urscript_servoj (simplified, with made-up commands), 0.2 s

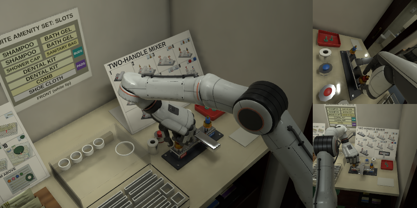R joints -12 38 72 -64 126 105, 616 24 82, 0 -1 -100, -72 -70 0, 21, tips 14 37 176, 22 95 178, 9 63 92, -14 60 82, -31 58 74. Torso joints 408. Base. Camera -11 595 964, 61 -47 -64, -64 -76 -6
servoj([-0.2074, 0.6688, 1.2623, -1.1185, 2.2002, 1.8318])
rq_move(216)
set_thumb([0.014, 0.037, 0.176])
set_index([0.022, 0.095, 0.178])
set_middle([0.009, 0.063, 0.092])
set_ring([-0.014, 0.060, 0.082])
set_little([-0.031, 0.058, 0.074])
set_torso([0.408])
set_base([0.000, 0.000, 0.0000])

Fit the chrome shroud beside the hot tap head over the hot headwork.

servoj([-0.2403, 0.6029, 1.3658, -1.1180, 2.0520, 1.7792])
rq_move(209)
set_thumb([0.020, 0.035, 0.177])
set_index([0.021, 0.097, 0.178])
set_middle([0.008, 0.062, 0.101])
set_ring([-0.014, 0.058, 0.090])
set_little([-0.030, 0.057, 0.078])
set_base([0.000, 0.000, 0.0001])
